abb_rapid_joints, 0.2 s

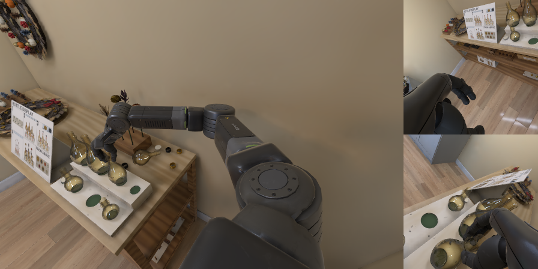R joints 68 50 -70 87 68 -57 13, 575 -249 1004, 0 0 -100, 92 40 0, 14, tips 15 33 124, 24 61 125, 6 62 124, -10 43 56, -22 42 51. L joints 112 80 -86 108 97 -76 8, 422 361 1223, 0 -1 -100, -92 38 0, 44, tips 15 -17 124, 24 -77 125, 6 -76 125, -10 -40 66, -21 -39 59. Torso joints 386. Base. Head -57 40. Camera 38 -71 1489, 42 -65 -64, -84 -54 0
T_ROB_R: MoveAbsJ [68.4,49.6,-69.6,87.0,67.9,-56.5,13.4], vmax, fine, tool0;
T_ROB_R: g_MoveTo 13.7;
T_ROB_R: Set_thumb [14.8,32.9,123.7];
T_ROB_R: Set_index [23.7,61.0,125.0];
T_ROB_R: Set_middle [6.2,62.2,124.3];
T_ROB_R: Set_ring [-10.3,42.8,56.2];
T_ROB_R: Set_little [-21.9,41.6,50.8];
T_ROB_L: MoveAbsJ [111.9,79.7,-86.0,108.2,97.3,-76.0,8.2], vmax, fine, tool0;
T_ROB_L: g_MoveTo 44.4;
T_ROB_L: Set_thumb [14.8,-16.9,123.9];
T_ROB_L: Set_index [23.5,-76.5,125.0];
T_ROB_L: Set_middle [6.2,-76.0,124.8];
T_ROB_L: Set_ring [-9.9,-40.2,66.0];
T_ROB_L: Set_little [-21.2,-38.6,59.0];
Set_torso [385.9];
Set_base [0.0,0.0,0.0];
Set_head [-57.3,39.5];

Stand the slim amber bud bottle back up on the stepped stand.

T_ROB_R: MoveAbsJ [68.6,49.8,-69.4,87.1,68.2,-56.8,13.2], vmax, fine, tool0;
T_ROB_R: g_MoveTo 0.0;
T_ROB_R: Set_thumb [16.2,53.1,116.6];
T_ROB_R: Set_index [21.4,49.4,120.6];
T_ROB_R: Set_middle [6.0,53.2,120.4];
T_ROB_R: Set_ring [-10.6,42.3,56.0];
T_ROB_R: Set_little [-21.4,41.5,51.0];
T_ROB_L: MoveAbsJ [111.9,79.8,-86.0,108.2,97.3,-76.0,8.2], vmax, fine, tool0;
T_ROB_L: g_MoveTo 44.2;
T_ROB_L: Set_thumb [14.7,-17.0,123.9];
T_ROB_L: Set_middle [5.8,-75.7,124.8];
T_ROB_L: Set_ring [-10.1,-40.4,65.2];
T_ROB_L: Set_little [-20.9,-38.5,59.0];
Set_base [0.0,-0.1,0.0];
